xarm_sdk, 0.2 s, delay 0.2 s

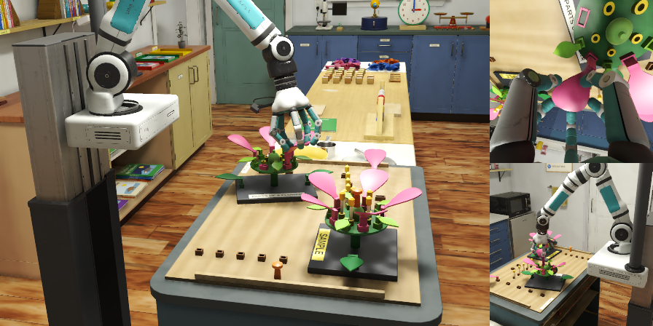R 557 57 176, 25 -18 -95, 82 56 11, 60, tips 0 -38 146, 34 -11 146, 22 30 146, -22 31 146, -36 -12 146. Base. Camera 770 -1396 634, -23 92 -33, 97 23 -3
arm.set_servo_cartesian([556.7, 56.8, 176.1, 173.6, 17.0, 122.6])
arm.set_gripper_position(321)
arm.move_thumb(0.0, -38.0, 146.0)
arm.move_index(33.7, -10.8, 145.7)
arm.move_middle(22.4, 30.2, 146.1)
arm.move_ring(-22.3, 30.6, 146.4)
arm.move_little(-36.3, -11.9, 145.9)
base.move(0.0, 0.0, 0.0)

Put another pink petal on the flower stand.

arm.set_servo_cartesian([556.5, 56.7, 171.4, 173.7, 17.0, 122.6])
arm.set_gripper_position(303)
arm.move_thumb(0.0, -36.6, 145.6)
arm.move_index(33.4, -10.7, 145.6)
arm.move_middle(21.3, 28.6, 145.2)
arm.move_ring(-22.3, 28.6, 146.2)
arm.move_little(-34.8, -11.2, 145.4)
base.move(-0.1, -0.2, 0.0)
